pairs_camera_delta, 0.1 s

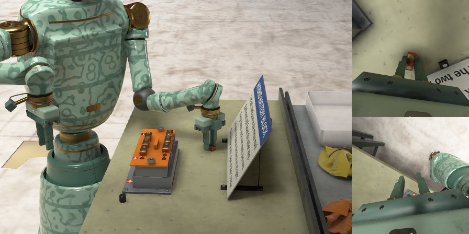R -370 75 1573, 2 92 38, -65 -28 70, 31. L 124 105 2012, 1 93 38, 77 -25 59, 21. Base. Camera 875, -2 -93 -38

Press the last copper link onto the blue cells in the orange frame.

R: position x=+0 y=+0 z=+0 | L: position x=+0 y=+0 z=+0 grip=-21 | base forward=+0 left=+0 turn_left=+0.0
